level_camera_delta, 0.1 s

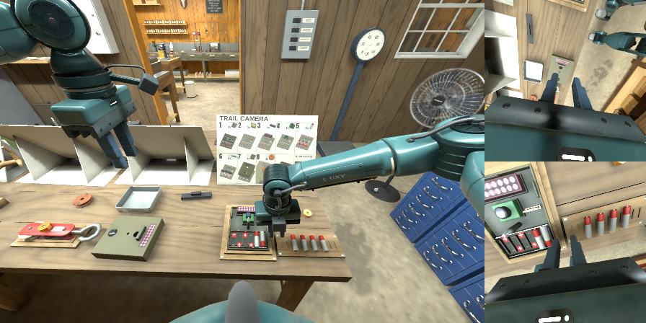R 101 471 275, 11 99 -1, 99 -11 -3, 20. L -233 198 278, -2 100 2, -2 2 -100, 28. Base. Head 0 37. Camera 1402, 0 61 80, 100 0 0

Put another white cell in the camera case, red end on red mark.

R547502497500500511500 L500500500 B500500500 E501500
